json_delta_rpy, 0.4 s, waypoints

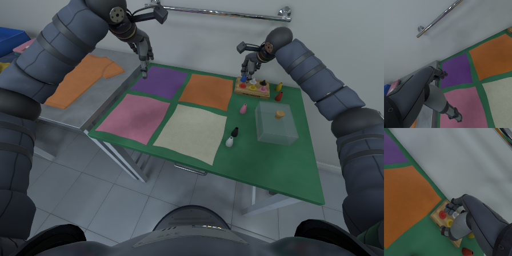R 695 -259 880, 1 -1 -100, 100 -1 1, 35, tips 15 22 124, 24 72 125, 7 72 126, -10 40 66, -22 39 60. L 600 147 994, 0 0 -100, -100 0 0, 96, tips 15 12 123, 21 -106 124, 4 -106 125, -13 -107 122, -28 -104 102. Base. Head -1 54. Camera 124 -1 1270, 59 -1 -81, -2 -100 0

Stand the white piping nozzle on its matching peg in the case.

{"right": {"position": {"x": -141.0, "y": 51.1, "z": -4.5}, "rotation": {"roll": 0.4, "pitch": 0.3, "yaw": 12.9}, "thumb": {"thumb_x": 0.1, "thumb_y": -0.6, "thumb_z": 0.0}, "index": {"index_x": 0.0, "index_y": 0.3, "index_z": 0.0}, "middle": {"middle_x": 0.0, "middle_y": 0.1, "middle_z": 0.0}, "ring": {"ring_x": 0.0, "ring_y": 0.0, "ring_z": 0.1}, "little": {"little_x": 0.3, "little_y": 0.0, "little_z": 0.1}}, "left": {"position": {"x": 0.1, "y": 0.0, "z": 0.0}, "rotation": {"roll": 0.0, "pitch": -0.1, "yaw": 0.0}}, "base": {"forward": 0.1, "left": 0.0, "turn_left": 0.0}}
